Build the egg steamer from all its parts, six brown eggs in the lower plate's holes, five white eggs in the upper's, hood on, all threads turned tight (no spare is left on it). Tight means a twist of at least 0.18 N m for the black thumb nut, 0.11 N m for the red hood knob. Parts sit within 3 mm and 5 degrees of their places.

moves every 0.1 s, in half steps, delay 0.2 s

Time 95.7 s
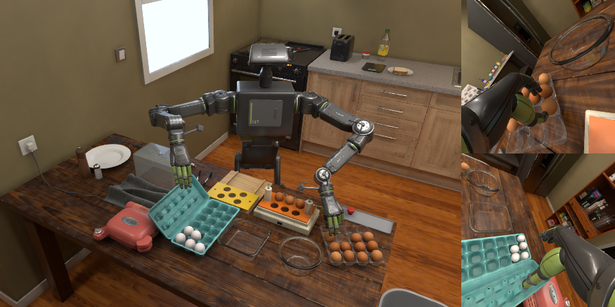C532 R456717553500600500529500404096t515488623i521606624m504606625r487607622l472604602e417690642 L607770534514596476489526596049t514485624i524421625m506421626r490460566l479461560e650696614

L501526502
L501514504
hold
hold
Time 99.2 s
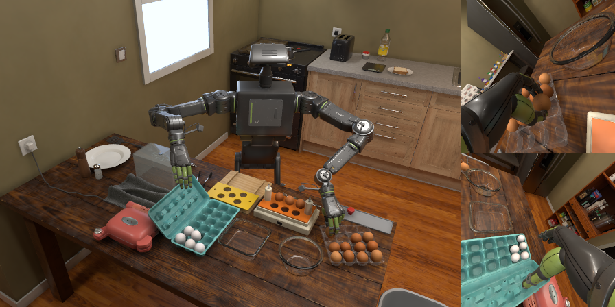C532 R456717553500600500529500404096t515488623i521606624m504606625r487607622l472604602e417690642 L608765533514596476488526596035t515479624i524429625m506430625r490458557l478459551e652692614

L494424508501498502500r500499499
Re501502497 L481422519501494502500e500460500
L464424531503490503500m500509497e491456493
L445436549505486507500
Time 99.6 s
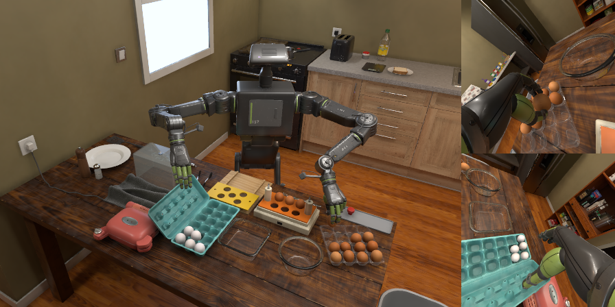C532 R456717553500600500529500404096t515488623i521606624m504606625r487607622l472604602e417690642 L606749535513596476486525596035t515479624i524429625m506430626r490457556l478459551e654685616

L432452561505480509500
L422466569505478509500
L419476572507478508500e444486460
L418482575507476508500
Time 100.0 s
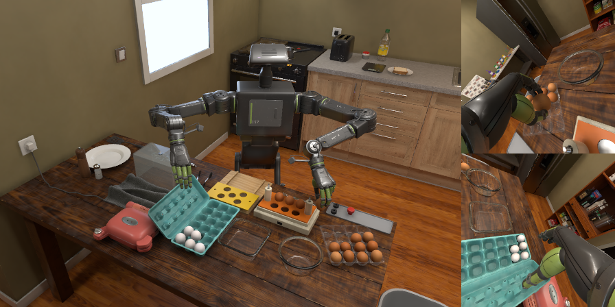C532 R456717553500600500529500404096t515488623i521606624m504606625r487607622l472604602e417690642 L592738547510598481472521594034t515479624i524429625m506430626r490457556l478459551e648680611

L419484572505476509500
L419500572506478511500
L426522568506480511500e424506463
L444552553505484507500e428508470
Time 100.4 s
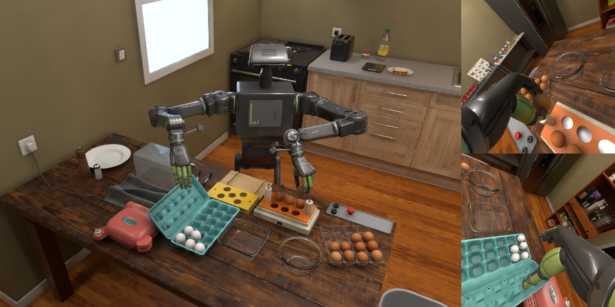C532 R456717553500600500529500404096t515488623i521606624m504606625r487607622l472604602e417691641 L571736564505599487454514587034t515479624i524429625m506430626r490457556l478459551e634679602

L465576533503488503500e446530478
Re501500497 L486586515503494503500e471550489
L498580507e488546496
L503558503
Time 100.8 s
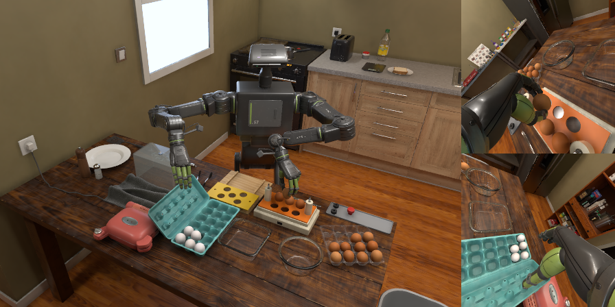C532 R455717553500600500529500404096t515488623i521606624m504606625r487607622l472604602e417691641 L564751570504599489447511584034t515479624i524429625m506430626r490457556l478459551e623685598

L501538504
L501514502
L501504502
hold
